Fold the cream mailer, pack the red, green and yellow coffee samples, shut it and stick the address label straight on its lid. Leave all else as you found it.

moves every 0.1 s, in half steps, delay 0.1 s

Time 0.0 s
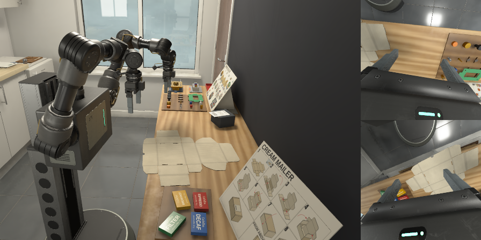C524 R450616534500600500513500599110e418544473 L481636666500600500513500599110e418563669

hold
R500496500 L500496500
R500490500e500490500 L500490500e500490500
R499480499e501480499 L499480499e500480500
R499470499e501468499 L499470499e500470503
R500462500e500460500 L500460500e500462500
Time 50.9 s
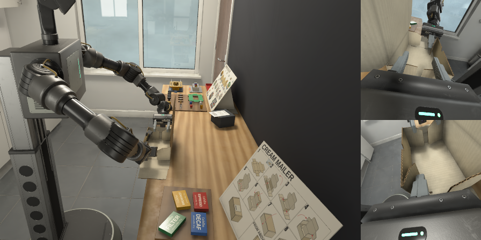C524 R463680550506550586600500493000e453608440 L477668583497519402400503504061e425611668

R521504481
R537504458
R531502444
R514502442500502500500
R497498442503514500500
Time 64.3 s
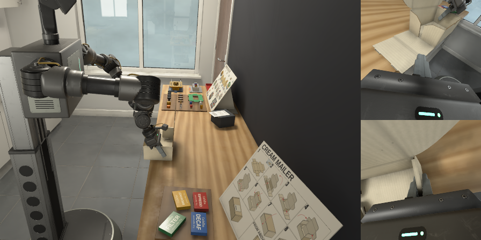C524 R485680540550587500499500400009e469582495 L456679622555539426420500440000e381605698

hold
hold
hold
hold
hold
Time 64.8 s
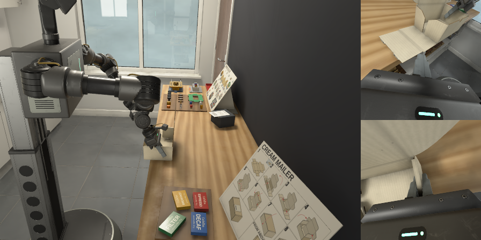C524 R485680540550587500499500400009e469582495 L454680624558541430423500436000e380605698

L499500499
hold
L499502499
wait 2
L497542494494488495500
L500578489490480490500
L522566479491484492500
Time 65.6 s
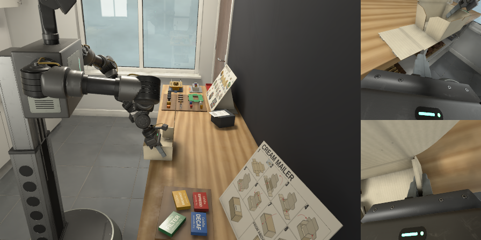C524 R485680540550587500499500400009e469582495 L454688622564536432427500431000e380613695

L550522479494492497500
R501504499500500500500 L545474487493494504500
L527444498490492510500
L525432499492486517500
L535434492492480523510
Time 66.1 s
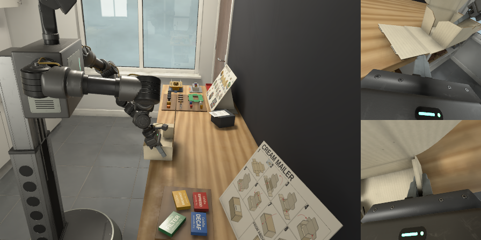C524 R485680540550587500498501400009e469582495 L463682620568535436434491425000e383613694

L536438485492478529508
L530442479491478530515
L526448478491480530500e527468506
L526456478491482530517e534470502
L528460476491482530500e538474497
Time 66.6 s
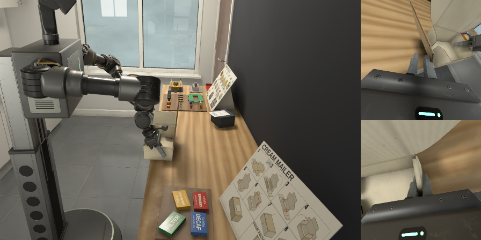C524 R485680540550587500498501400010e469582495 L471668615568549446455470416023e388604696

L529466475490482531509e545476493
L527472474490484531500
L530476474490486531513
L530482474490486531500
L529486475488488533512
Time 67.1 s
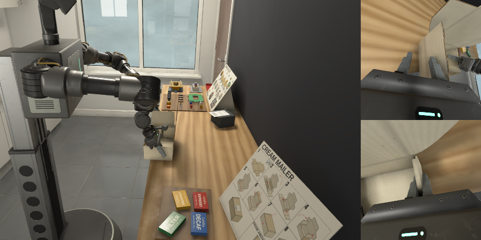C524 R485680540550587500498501400009e469582495 L478660608560563450479453415045e402598693

L526492478486488533500
L523498481487488532500
L514500488492494520500
L504500496
hold
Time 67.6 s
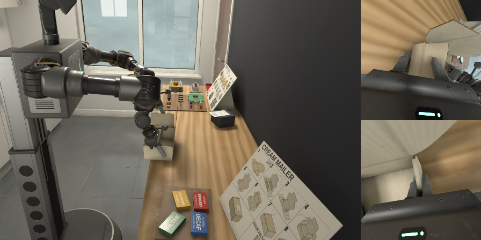C524 R485680540550587500499500400009e469582495 L483659605549570448496443418057e411595688

hold
L510508466496498502506
L519514433493498504500
L517526429493500504500
L514532447497500500489e531524466
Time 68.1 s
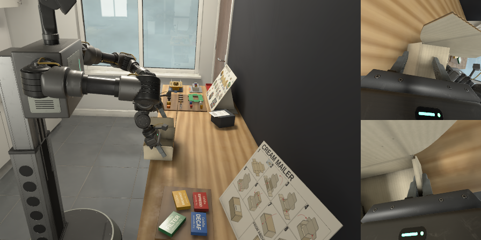C524 R485680540550587499498500400009e469582495 L485662595548569446497439420062e417600682

L509534464510498498500
L506530479525500499485
L504528490531500499500
R499504501 L503526494528500499500
L501528496527500501500
